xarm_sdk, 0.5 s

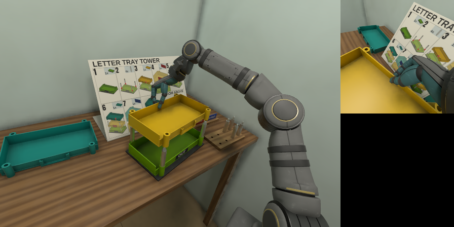R 538 -41 155, -29 37 -88, 95 18 -24, 0, tips 13 32 105, 15 42 102, 3 42 101. Camera 172 360 450, 52 -68 -51, -75 -66 12
arm.set_servo_cartesian([538.2, -41.5, 155.4, -164.7, -24.1, 94.1])
arm.set_gripper_position(0)
arm.move_thumb(13.1, 32.0, 105.1)
arm.move_index(14.5, 42.4, 102.3)
arm.move_middle(2.9, 42.5, 101.1)

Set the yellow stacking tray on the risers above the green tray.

arm.set_servo_cartesian([537.3, -41.7, 142.6, -164.6, -24.1, 93.4])
arm.move_thumb(14.9, 47.7, 99.7)
arm.move_index(16.3, 32.5, 97.5)
arm.move_middle(3.6, 37.0, 97.6)
